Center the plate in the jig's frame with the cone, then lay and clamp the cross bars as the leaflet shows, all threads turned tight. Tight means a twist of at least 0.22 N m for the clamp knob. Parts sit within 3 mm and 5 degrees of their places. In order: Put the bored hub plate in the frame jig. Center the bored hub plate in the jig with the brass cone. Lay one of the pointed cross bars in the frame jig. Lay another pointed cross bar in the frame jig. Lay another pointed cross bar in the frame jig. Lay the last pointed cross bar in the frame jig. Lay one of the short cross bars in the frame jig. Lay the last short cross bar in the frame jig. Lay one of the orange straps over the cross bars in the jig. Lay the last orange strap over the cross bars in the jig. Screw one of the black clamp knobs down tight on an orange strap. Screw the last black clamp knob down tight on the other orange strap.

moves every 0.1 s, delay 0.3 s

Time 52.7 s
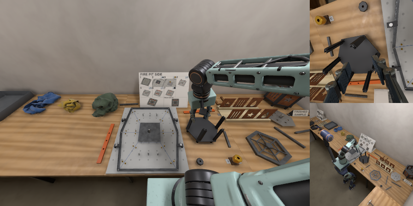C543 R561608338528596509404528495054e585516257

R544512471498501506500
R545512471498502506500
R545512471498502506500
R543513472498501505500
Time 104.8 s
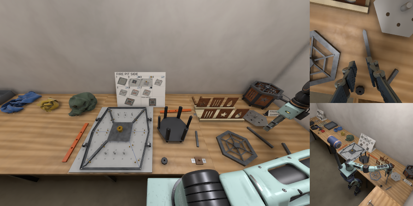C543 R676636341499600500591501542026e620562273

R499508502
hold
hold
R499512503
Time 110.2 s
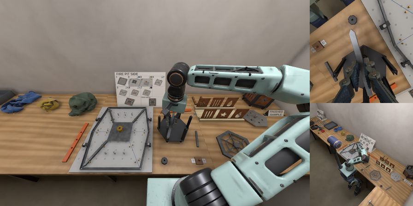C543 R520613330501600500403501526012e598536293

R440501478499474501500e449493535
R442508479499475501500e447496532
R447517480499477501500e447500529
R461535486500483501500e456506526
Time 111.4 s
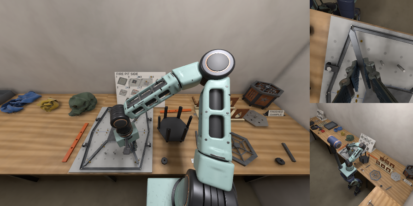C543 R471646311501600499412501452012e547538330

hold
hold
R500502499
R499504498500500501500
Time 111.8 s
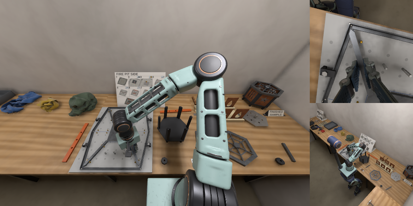C543 R471651311501600500412500452012e545540332

R499507498
R500507500
R499506502
R498504503
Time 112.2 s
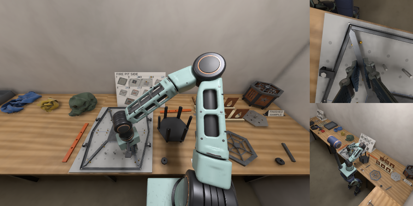C543 R471652311500600500412500452012e545540332

R498503502
R500503500
R500504500
R500504500
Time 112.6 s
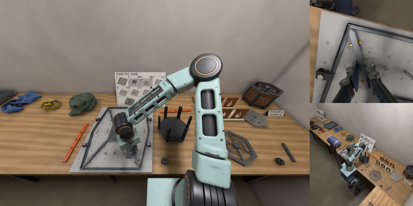C543 R470655311500600499412500452012e544541333

R500502500
hold
R500501500
hold
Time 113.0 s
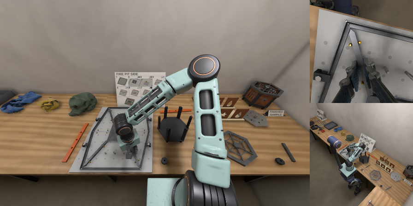C543 R470657311500600499412500452012e543542333

R500501500500500500514
hold
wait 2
R500500500
hold
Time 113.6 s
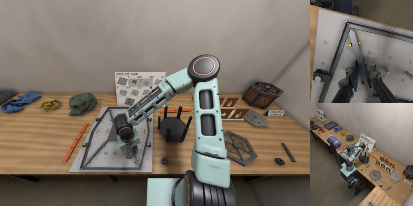C543 R470657311500600499412499452016e543542333

hold
R500481500e510494495
R500460500e518485487
R501445500e522480482
R500441499e521481481
R500437499e519483481
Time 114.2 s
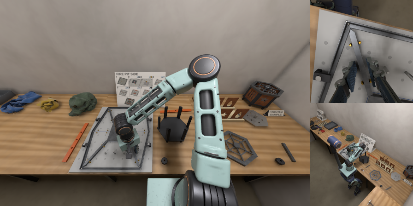C543 R470654311500600499412499452027e544541332

R501439499499501499500e517486483
R506439502499503499500e519487482
R515445504499507499500e523489482
R533462509499515499500e536494478
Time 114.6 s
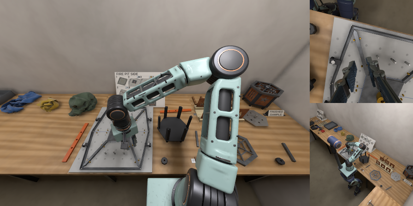C543 R470632311499600500412499452027e553533325

R549481515499523499500e549500474
R558497518499527499500e554506471
R560505518498529499500e553509468
R559509517498529499500e548511465
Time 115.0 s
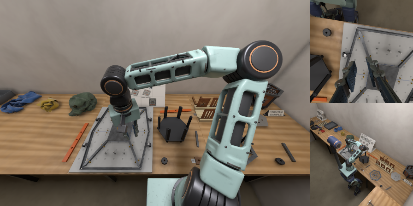C543 R477607314499600499407499463027e565529316

R561510518499529499500e545511461
R560509518499528499500e539511460
R559509519499529499500e533510459
R559509519500529499500e527510459
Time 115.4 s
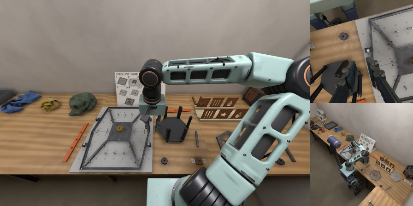C543 R499607320499600497400499498027e588533302

R559509518500528499500e522508460
R561509519499529499500e518507462
R560509519499529500500e513506467
R559509519500528500500e509505471
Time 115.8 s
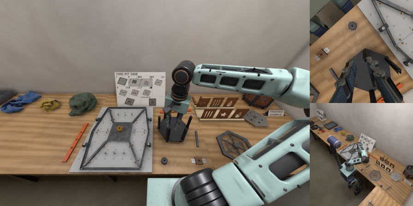C543 R527611329497600497410499545027e604538285

R559509518500528499500e506504476
R561509519500529499500e505504481
R560509519500529500500e504503485
R560509515500529500500e503503486
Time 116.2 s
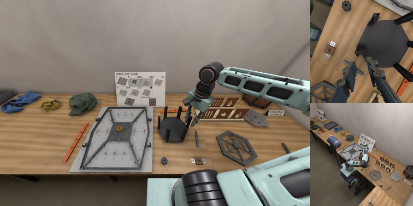C543 R552615338494600497437499577027e610542270

R560509509500529499500e503503486
R561509502500529499500e503503482
R562509494501529500500e502503478
R560509487501529500500e501503475
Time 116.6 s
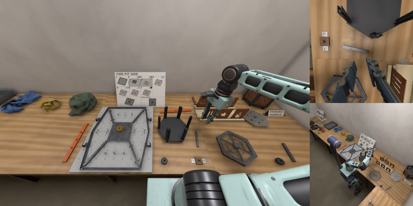C543 R575618344492600498470500595027e612544263

R559509483501529500500e500503475
R559509481500529500500e500504478
R560509480500529500500e501505481
R559509481501528500500e501506485
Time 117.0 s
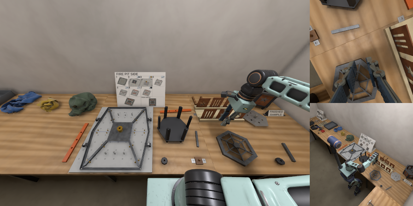C543 R601622344491600501513500599027e614546254

R558509481501528499500e502506489
R558508482500528499500e503508493
R560508481500529500500e504509496
R559510481501528500500e505510499
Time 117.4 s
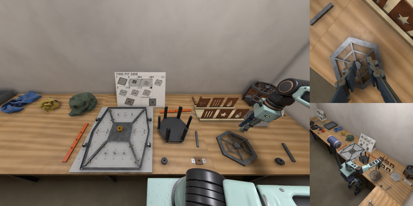C543 R630627335491599506558500581027e614548246

R558509482501528499500e505510502
R559508482501528499500e506512506
R558508482501528499500e508515509
R559509482501528499500e509517514
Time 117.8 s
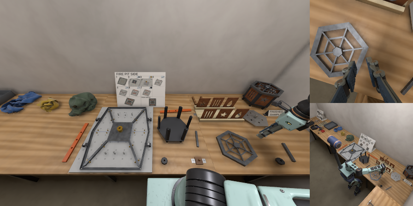C543 R652630328493599509584501555027e616553244

R558510482501528499500e510519519
R558514483501528499500e510524524
R554520484500526498500e510528528
R538528490500518498500
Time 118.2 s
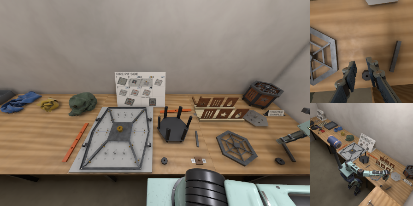C543 R681634319497599513599501510027e620560248

R522532495500510498500
R509522499500504498500
R503508501
R500500502500500499500
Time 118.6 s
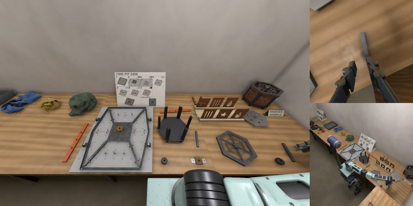C543 R701641312502599513597501477027e624572259

hold
R500502501
R501512504
R502523507
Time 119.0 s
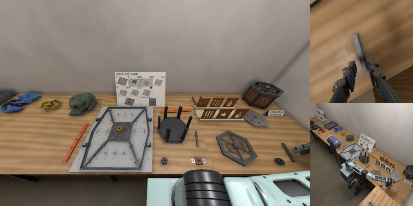C543 R705649311504599513596500471027e625575260

R502527507500501500500
R501523502
R501513500500500500500
hold
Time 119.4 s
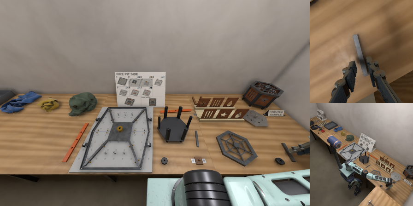C543 R705654313504599513596500471027e625577262

hold
hold
R500500500500500500474
hold
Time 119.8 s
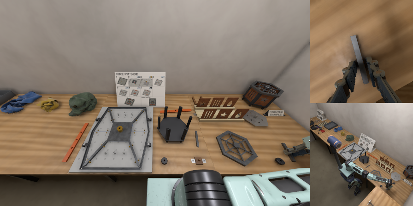C543 R706660313504599513595500470027e625581264

hold
hold
hold
hold
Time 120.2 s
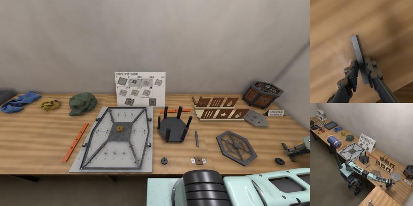C543 R706660313504599513595500470013e625581264

hold
hold
R493484503500498500500e498489491
R483469507500495500500e497476483
R467465512500491500500e494466475
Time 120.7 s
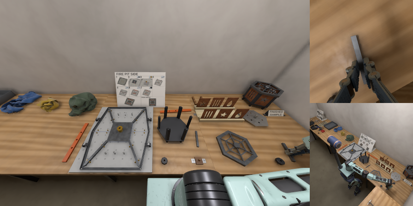C543 R706660313504599513595500470012e625581264

R452473518500489500500e491464471
R445478521500488501500e489467476
R442478523500487501500e489470482
R444479522500487501500e489473488
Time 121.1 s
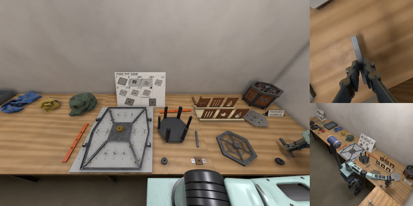C543 R696649317504599513598499479012e624572257

R444479523500488502500e489476492
R442479523500488502500e489478495
R444479522500488501500e490480498
R444479522500488501500e490481501
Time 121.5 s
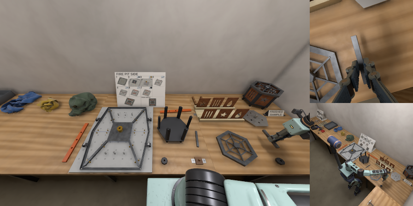C543 R671640327501599513600499498012e619558248

R444479523500487502500e491482505
R443479524500487502500e491483507
R443479524501488501500e491484509
R444479523500488501500e491485511
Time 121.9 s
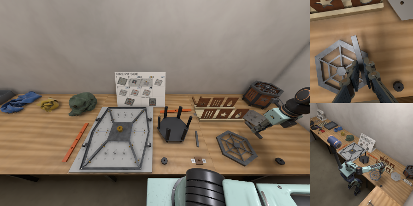C543 R647631336499599513599499515012e614548247

R444479523500487501500e492487514
R444479523500487501500e492487516
R443480521500488501500e492488517
R441483518500488501500e492489516
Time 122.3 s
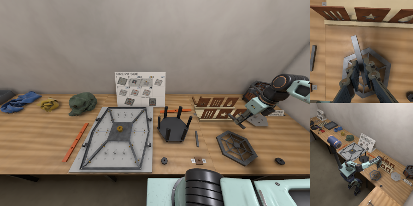C543 R622622346496599513594500534012e610540250

R440487514500488501500e492490515
R439491507501488501500e488486512
R437494502501487501500e478476510
R436497499500487501500e470471511
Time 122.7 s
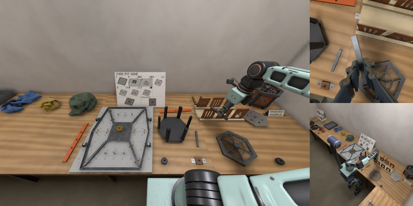C543 R597614354493599511586500550012e606534258

R437499497500488501500e468472512
R437500497500488501500e470476512
R438500496500488501500e467478513
R438500497500488501500
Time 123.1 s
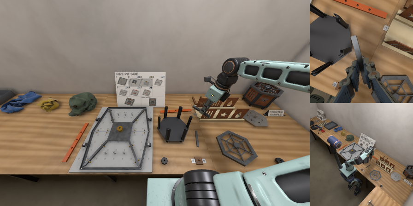C543 R569612354491599510575500566012e597525263

R437499497500488501500e471485517
R436499497500488501500e469485518
R436499497500488501500e473490520
R436499497500488501500e469491520
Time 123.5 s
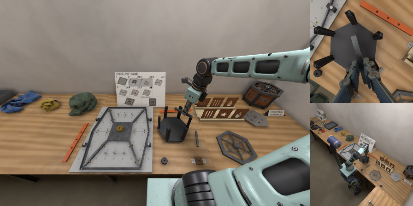C543 R542612353489599508562500578012e583515269

R436499497500487501500e468492521
R437499498501488501500e474496523
R437500498501488501500e478502529
R438506498500487501500e481507536
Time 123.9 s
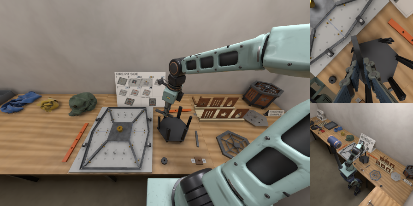C543 R515612351488599505547501588012e569510277

R442516497500485501500
R458535498500485501500e479512537
R476550500501486501500e485517537
R490559501501487502500e494522539
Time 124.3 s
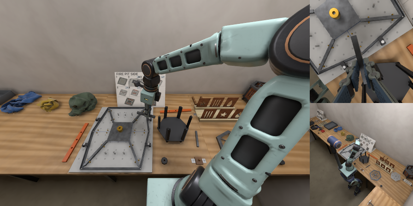C543 R491613350487599503532501595012e558510290

R499560501500488502500e497524538
R502551500500490501500e497522530
R502539500501492500500e496518523
R501519500
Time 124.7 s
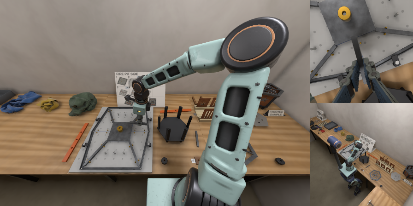C543 R478633349486599500511501599012e551518308

R501506500
hold
hold
hold
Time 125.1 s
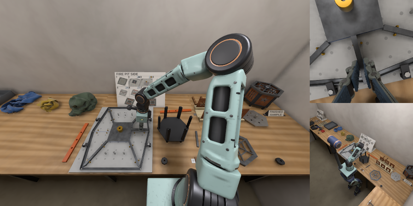C543 R478650348486599499500501600012e549525318

R500504501
R500508501
R500510501
R500508499
R498506499
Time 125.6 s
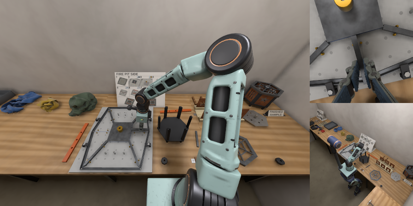C543 R478651349486599499500501600012e549525318

R497504500
R497503501
R499503500
R500504500
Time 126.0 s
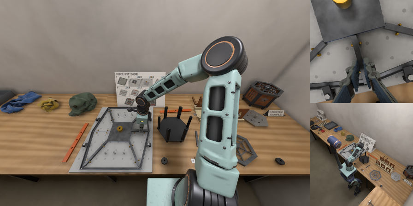C543 R478654349486599499500501600012e547527320

R500505500
hold
hold
R500502500500500500514
